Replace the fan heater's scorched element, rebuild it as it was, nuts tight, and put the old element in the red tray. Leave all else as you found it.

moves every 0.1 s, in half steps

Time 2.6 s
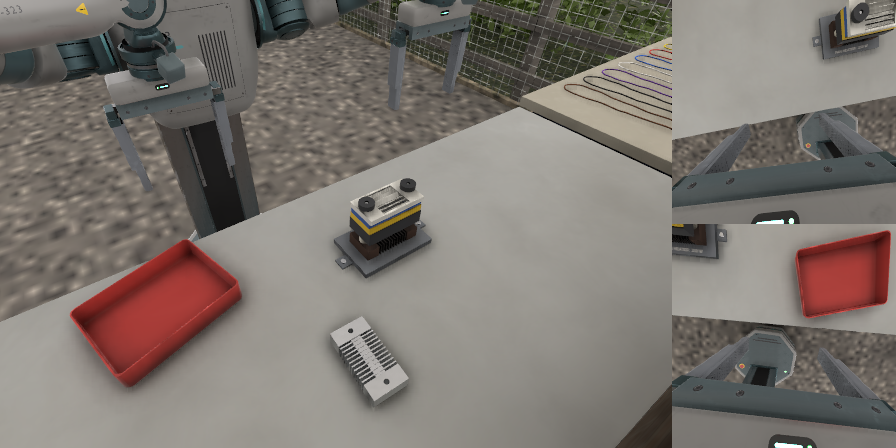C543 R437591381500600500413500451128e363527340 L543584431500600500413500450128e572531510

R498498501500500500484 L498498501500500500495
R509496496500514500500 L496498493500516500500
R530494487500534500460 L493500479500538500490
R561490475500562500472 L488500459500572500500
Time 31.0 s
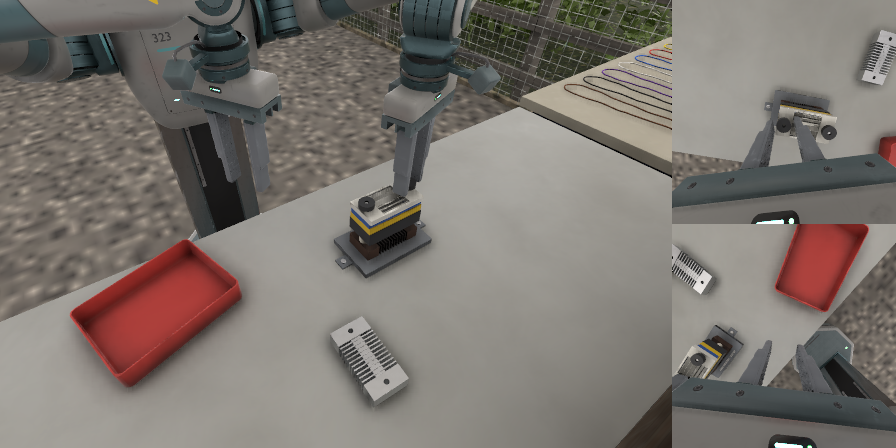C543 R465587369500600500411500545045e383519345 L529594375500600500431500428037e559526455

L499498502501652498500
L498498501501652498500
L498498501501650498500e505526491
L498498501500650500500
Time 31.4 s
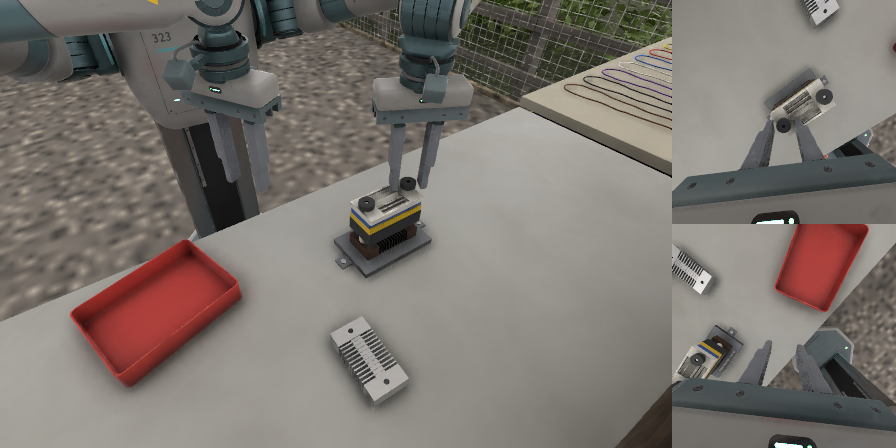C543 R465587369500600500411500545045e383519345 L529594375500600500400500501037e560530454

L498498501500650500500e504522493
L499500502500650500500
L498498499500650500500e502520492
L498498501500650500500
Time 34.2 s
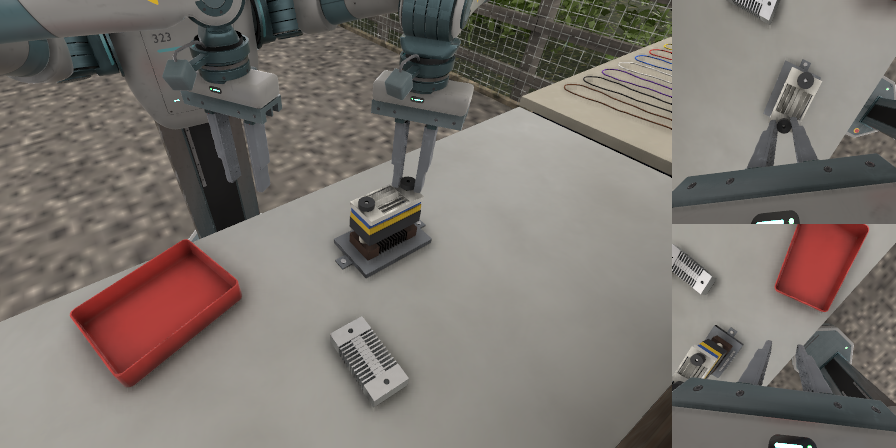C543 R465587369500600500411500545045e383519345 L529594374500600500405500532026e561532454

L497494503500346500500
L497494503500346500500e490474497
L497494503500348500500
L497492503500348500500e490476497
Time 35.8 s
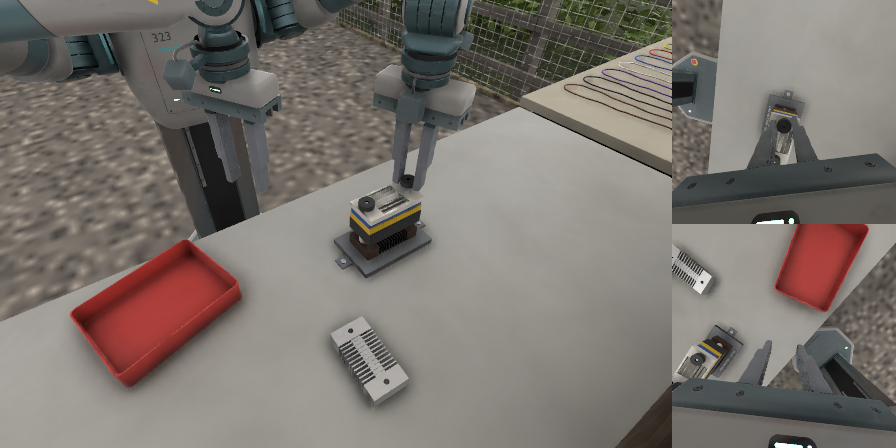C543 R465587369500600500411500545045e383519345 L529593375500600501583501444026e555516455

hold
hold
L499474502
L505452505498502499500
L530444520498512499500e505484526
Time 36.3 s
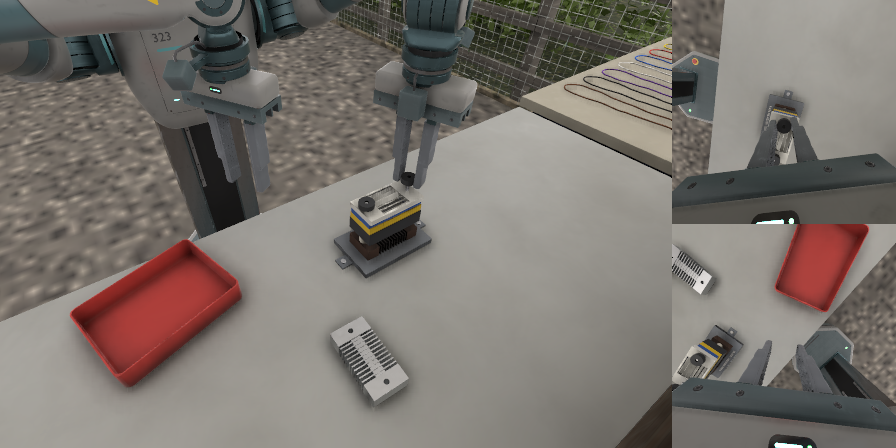C543 R465587369500600500411500545045e383519345 L529591375500600500583501444026e555515456

R502498501500502500500 L560458539498522499500e520496547
R525498499500506500500 L589496555500532500500
R555500496500510500500 L605532564500536500500
R591500492500516500500 L603570563500534500500
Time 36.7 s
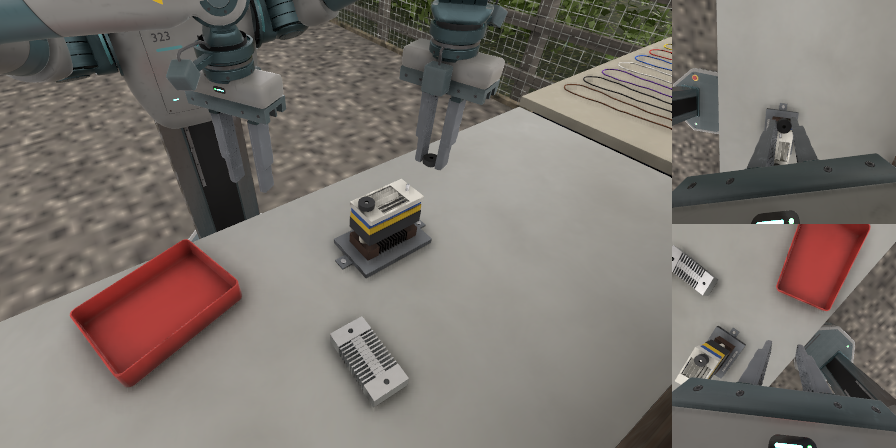C543 R468587368500600500412500547045e386519346 L541588381499600500574500433026e560516465

R619500489498522499500 L598594560501532498500
R634500487498526499500 L589608555501530498500e541568548
R640500488498528499500e631510552 L581610551501530498500e536564545
R640500486499526498500e633514559 L568600545500526500500
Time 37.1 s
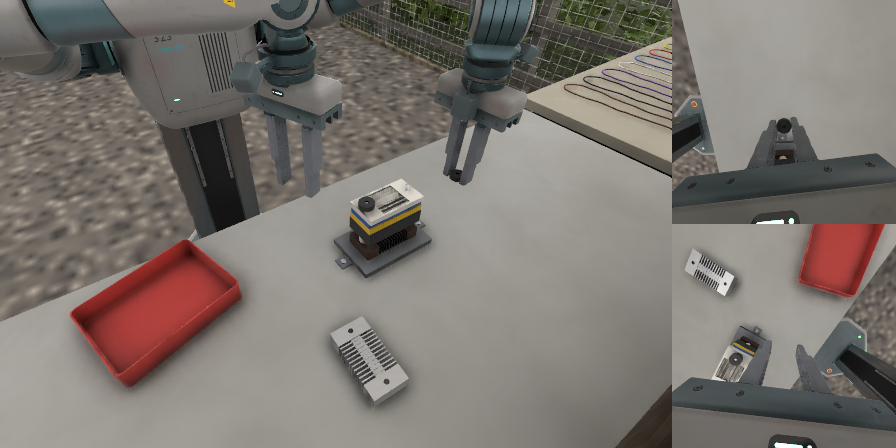C543 R487587366499600500419499558045e404520351 L556604390500600500561500421026e567527474

R638498488499526498500e630518564 L553584535500520500500
R617498488499522498500e614524560 L535562524
R591500492499518498500e591518554 L519546513501508498500
R555500494e559518535 L507534506
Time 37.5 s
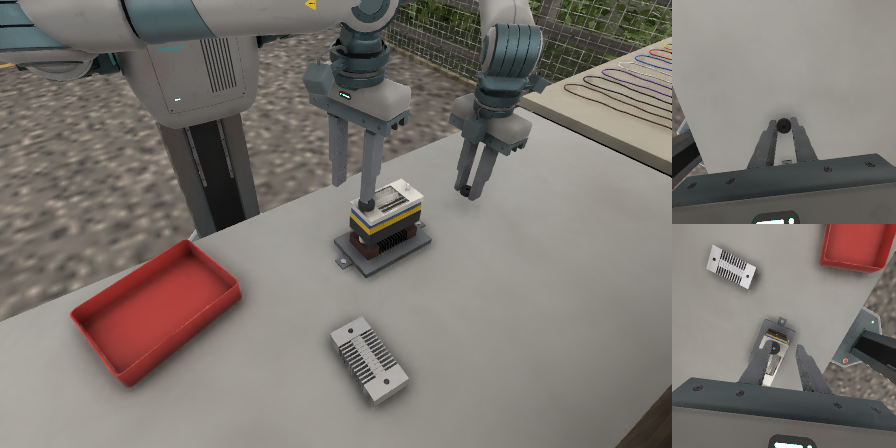C543 R507588363499600500427499568045e423523360 L564616394499600500554500416026e570533478

R526498497499506498500e532510519 L499528504
L497526503
L498526501
hold
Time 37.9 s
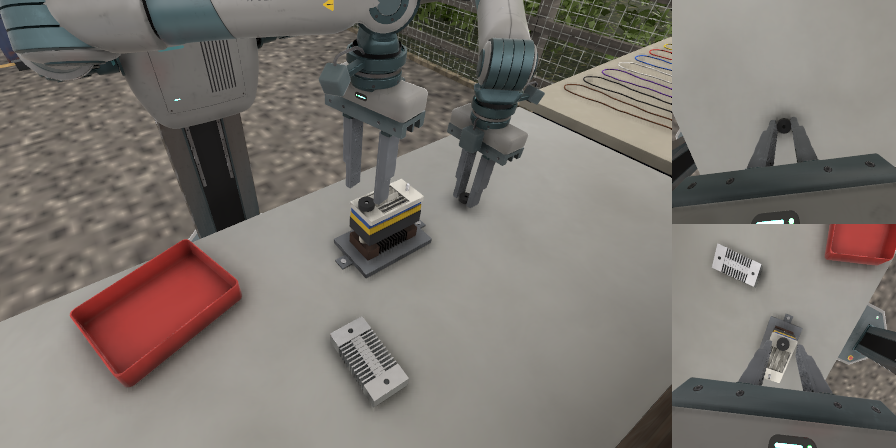C543 R511588363500600500428500570045e426523362 L564620395500600500553500415026e571536478

R498498501
L498502501
hold
hold
hold
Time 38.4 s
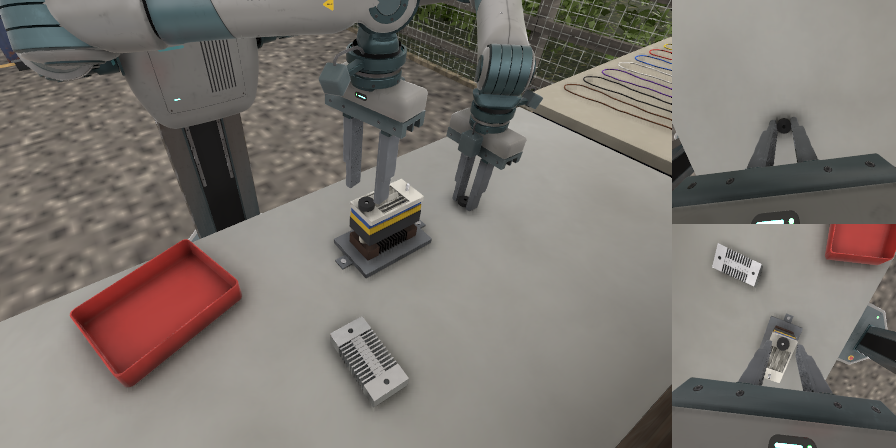C543 R511588363500600500428500570045e426523362 L564622395500600500553500415026e571536478

R498512499500500500496 L498498499500500500511
R498528499500500500492 L498496499
R500540500 L498480499
R500542500 L498460501500500500504
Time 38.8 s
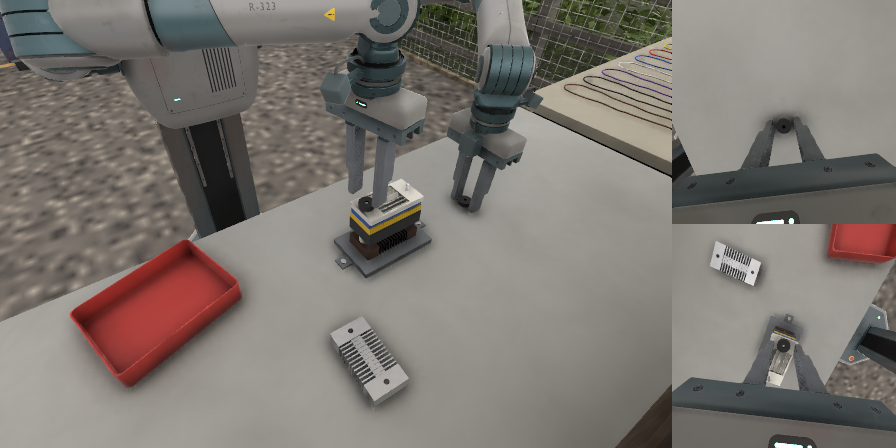C543 R511591363500600500428500570037e426525361 L564622395500600500553500415037e571536478

R498530499 L498434501
L496422501500500500505
L496424501
L496436501e492474500
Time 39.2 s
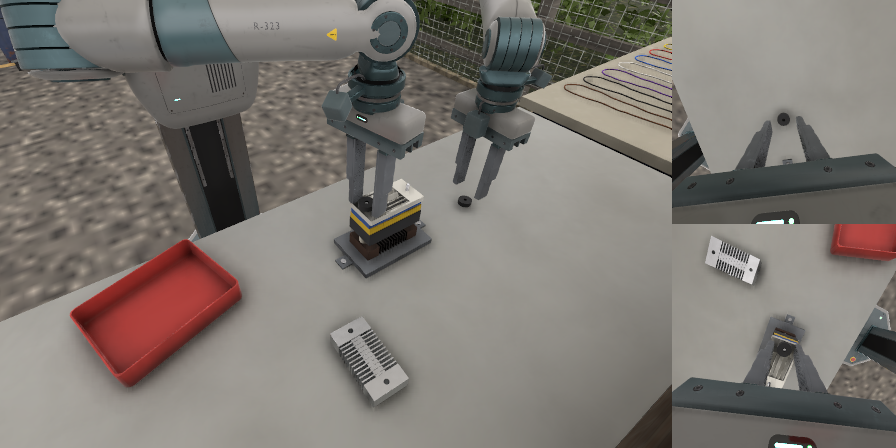C543 R512595362500600500428500570037e426527361 L564611395500600500553500415046e570532479

L498460501500500500500e494482498
hold
hold
hold
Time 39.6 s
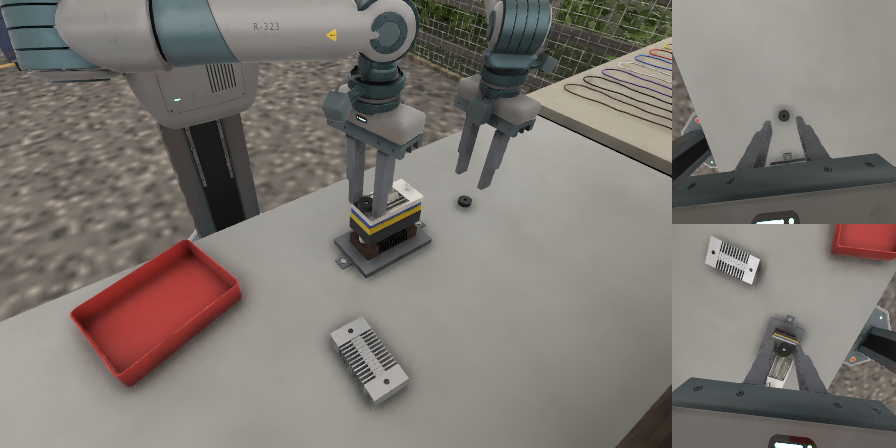C543 R512595362500600500428500570037e426528361 L564607395500600500553500415046e569530480

hold
R496498501501496498476
R496498501501488498500
R496498501500470500500
R498498499500446500500
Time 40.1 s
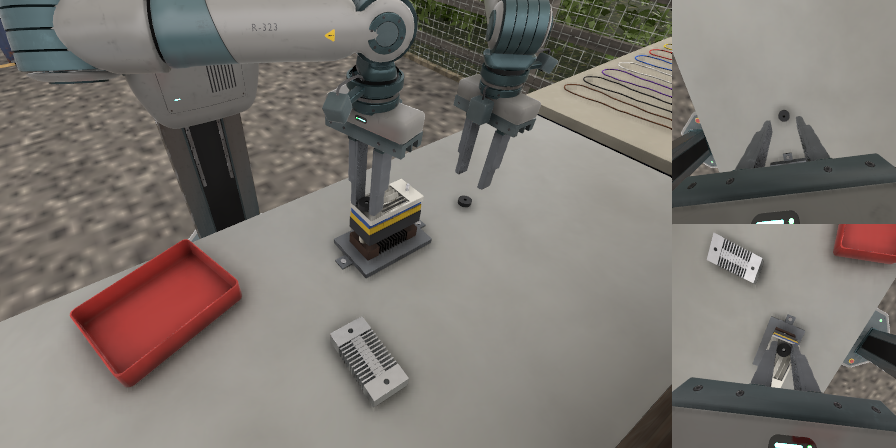C543 R511595362500600500425500566025e426528360 L564607395500600500553500415046e569530480

R498498501500414500500e506514500
R498498501500386500500
R498498501501366498500
R498498501501356498500e505522495
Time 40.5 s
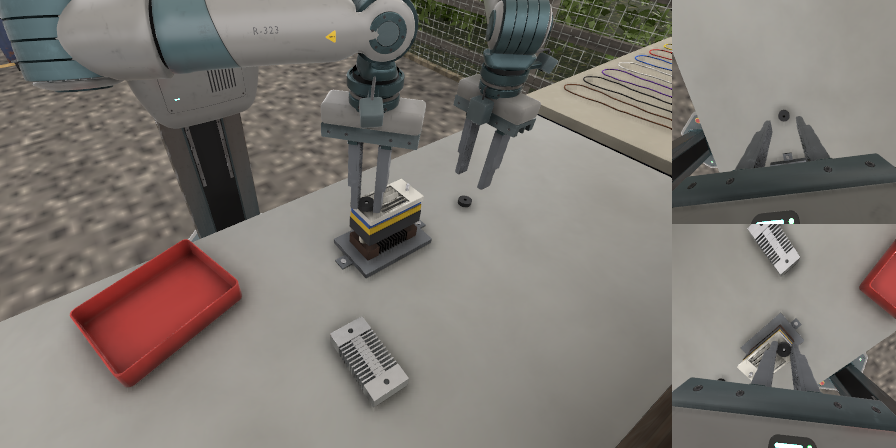C543 R511595362500600500404500528024e426530359 L564607395500600500553500415046e569530479

R498496501502354499500
R498496499500354500500
R498496499500354500500e509524498
R498496499500354500500
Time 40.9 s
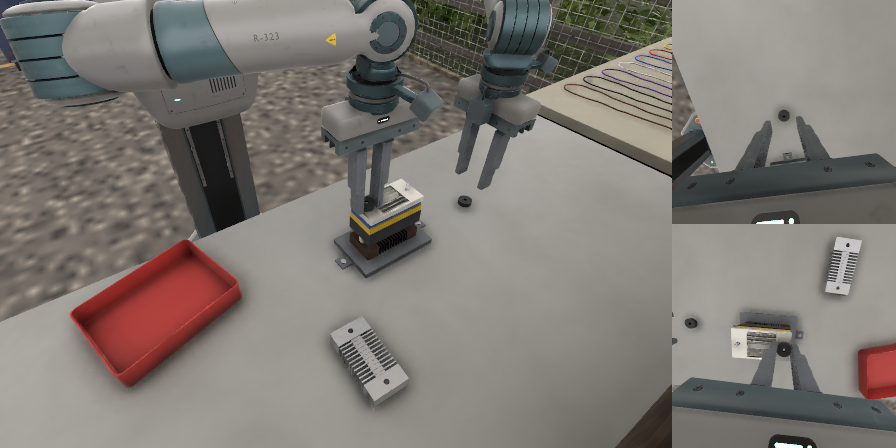C543 R511595362500600500418500443024e426533359 L564607395500600500553500415046e569530480

R498496501502354501500e508520500
R498496501502354501500
R499496502502354501500e507512504
R499496502501352498500
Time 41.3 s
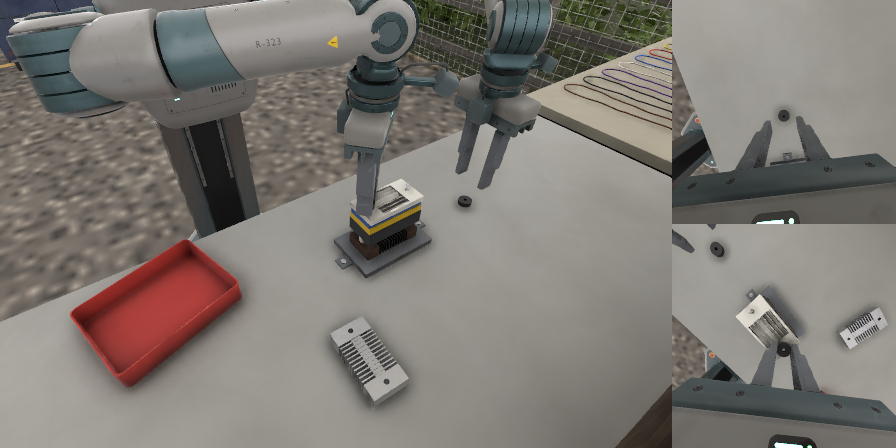C543 R511595362499600500484500401024e427536358 L564607395500600500553500415046e569530480

R499496502502352499500
R499496502502352499500
R499496502502354499500e506518500
R499496502502354499500
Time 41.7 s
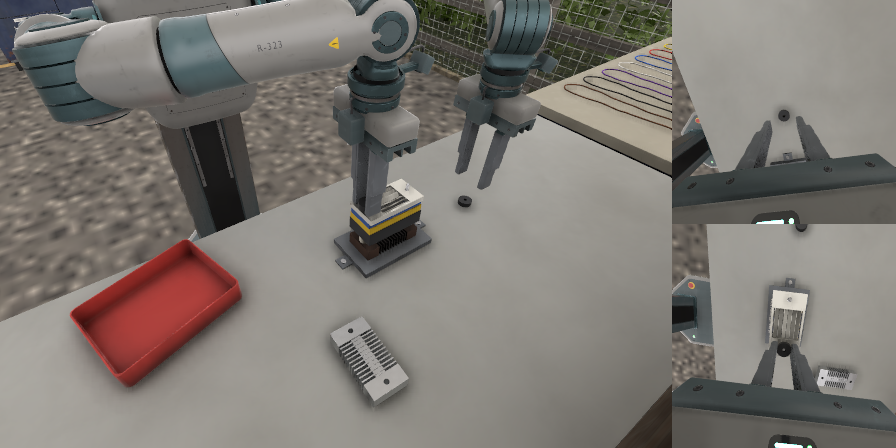C543 R511595362499600500560500420024e427538358 L564607395500600500553500415046e569530480

R499496502502354499500
R498496501502354499500e506514500
R498496501502354501500
R498496501502354501500e505508503
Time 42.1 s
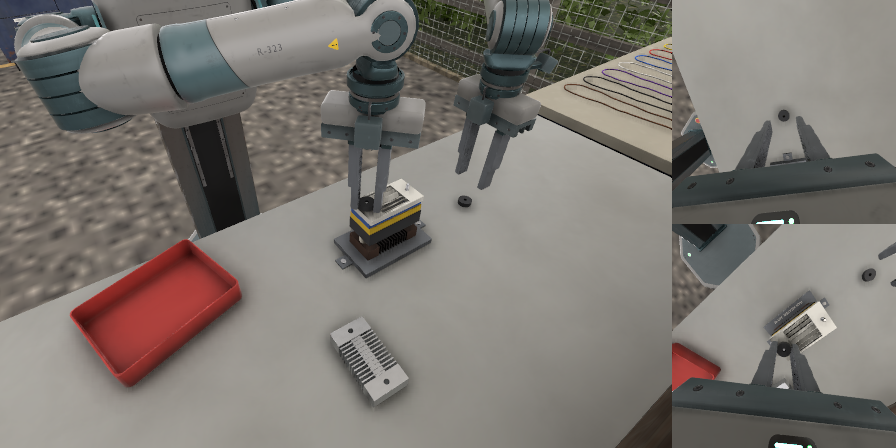C543 R511595362500600499599500486024e427540357 L564607395500600500553500415046e569530479

R498496501502352501500
R498496501502352501500
R498496501502352501500e507506504
R498496501502354501500
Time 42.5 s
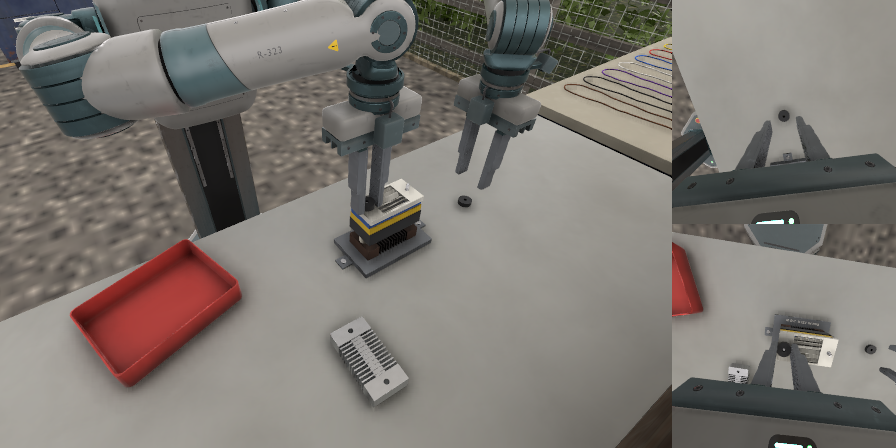C543 R511595362500600500579500562024e427541357 L564607395500600500553500415046e569530480

R498496501502354501500
R498496501500362500500
R498496501500398500500
R498496501500440500500
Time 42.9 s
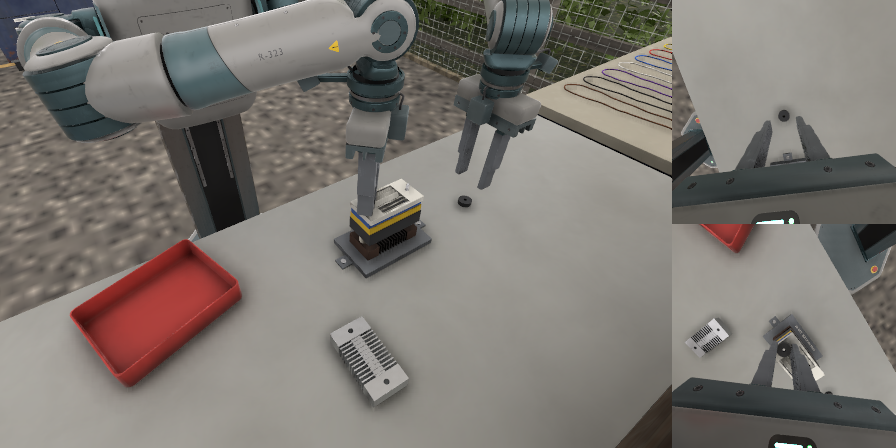C543 R511595362500600500516500599024e428543357 L564607395500600500553500415046e569530480

hold
hold
hold
hold
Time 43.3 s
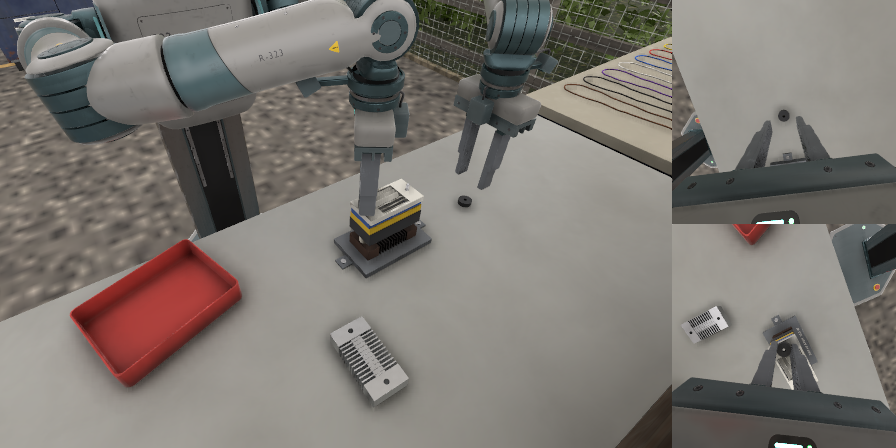C543 R511595362500600500505500600024e428543357 L564607395500600500553500415046e569530480

R498496501500506500513
R498496501500518500500
R498496501500556500500e503496503
R496498501500596500500
